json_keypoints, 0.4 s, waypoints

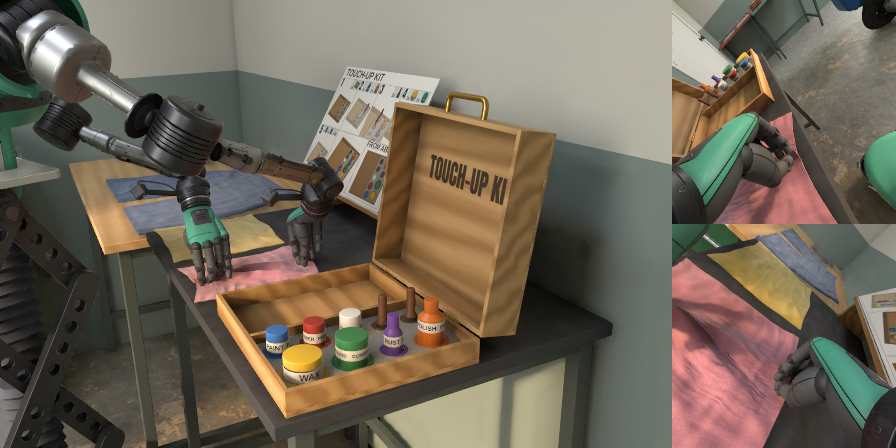R 443 -348 14, 1 0 -100, 42 91 0, 6, tips 14 38 123, 21 49 125, 4 67 125, -13 58 122, -28 59 109. L 252 -261 15, 0 -1 -100, 39 92 -1, 0, tips 15 -39 121, 20 -54 125, 4 -54 123, -12 -52 122, -28 -88 110. Base. Camera -451 -1261 509, 70 64 -31, 66 -75 -3
{"right": {"points": [442.3, -347.6, 134.4, 437.6, -359.1, 14.4, 448.4, -335.9, 14.5], "thumb": [14.5, 37.9, 123.5], "index": [21.1, 49.5, 124.7], "middle": [4.1, 67.5, 124.5], "ring": [-12.7, 57.7, 121.6], "little": [-28.1, 59.5, 109.3]}, "left": {"points": [252.2, -260.2, 135.4, 256.4, -251.9, 15.3, 248.5, -270.3, 15.5], "thumb": [15.5, -39.2, 121.0], "index": [19.7, -54.0, 124.6], "middle": [4.0, -53.8, 122.9], "ring": [-12.3, -52.5, 122.1], "little": [-27.7, -88.0, 109.6]}, "base": [0.0, 0.0, 0.000]}

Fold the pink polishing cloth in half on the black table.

{"right": {"points": [443.2, -347.6, 132.3, 439.6, -356.7, 12.3, 448.0, -338.5, 12.3], "thumb": [14.6, 43.1, 124.5], "index": [21.0, 47.1, 124.7], "middle": [4.1, 60.5, 125.5], "ring": [-12.7, 49.4, 121.7], "little": [-27.7, 51.3, 109.3]}, "left": {"points": [253.7, -260.3, 133.2, 257.8, -251.8, 13.1, 250.0, -270.2, 13.2], "thumb": [19.4, -67.3, 106.9], "index": [19.1, -31.3, 115.2], "middle": [5.0, -45.3, 120.6], "ring": [-12.4, -47.2, 121.6], "little": [-27.5, -88.7, 109.7]}, "base": [0.1, 0.1, 0.000]}
